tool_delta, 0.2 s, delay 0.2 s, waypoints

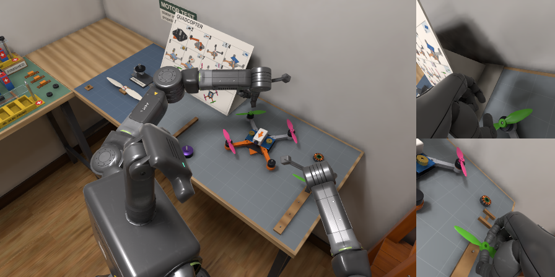R 340 886 555, 0 100 0, 58 0 81, 3, tips 18 33 105, 18 58 107, 6 44 67, -10 42 60, -21 40 54. L 165 843 919, 0 100 0, 21 0 -98, 10, tips 17 -29 107, 18 -65 108, 6 -43 74, -10 -40 66, -22 -39 59. Base. Camera 935, 0 76 65, 100 0 0

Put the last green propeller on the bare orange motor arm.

R508501466499501500498t500501500i500498499m500500500r500500500l501500499 L500500500500499501501t500500500i500500500m500500500r500500500l500500500 B500500500
